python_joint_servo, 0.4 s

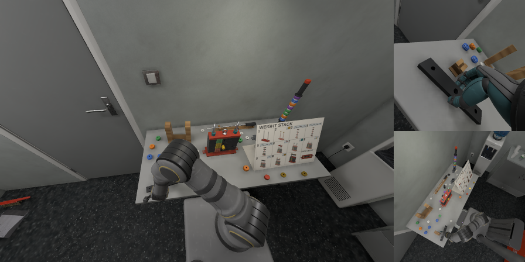R joints -53 48 9 119 -112 36 154, 310 318 13, 0 0 -100, 98 20 0, 25, tips 13 19 105, 18 57 105, 3 57 105. Torso joints 582. Base. Camera 17 151 791, 66 -8 -75, -12 -99 0
arm.servo_j([-0.924, 0.835, 0.164, 2.079, -1.958, 0.623, 2.695])
arm.gripper.move(0.025)
arm.move_thumb(0.013, 0.019, 0.105)
arm.move_index(0.018, 0.057, 0.105)
arm.move_middle(0.003, 0.057, 0.105)
torso.move(0.582)
base.move(0.000, 0.000, 0.000)

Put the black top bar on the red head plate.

arm.servo_j([-0.894, 0.665, 0.166, 2.156, -1.823, 0.579, 2.547])
arm.gripper.move(0.011)
arm.move_thumb(0.014, 0.033, 0.102)
arm.move_index(0.017, 0.049, 0.103)
arm.move_middle(0.004, 0.052, 0.104)
